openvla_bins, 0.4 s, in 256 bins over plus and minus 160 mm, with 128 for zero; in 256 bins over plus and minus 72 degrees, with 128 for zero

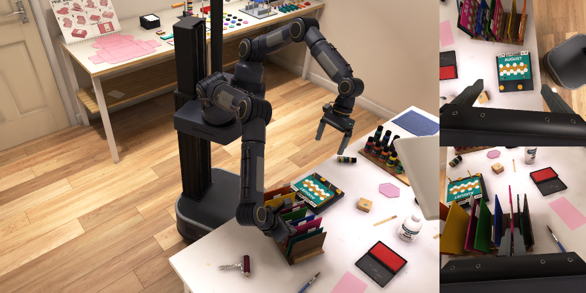R 238 276 1149, 66 36 66, 38 60 -71, 3. L 412 -9 1307, -22 89 40, -45 -46 77, 110. Base. Camera 1826, 0 -77 -64

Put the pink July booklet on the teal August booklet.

133 68 87 148 143 133 0 128 128 128 128 128 128 255 128 128 128
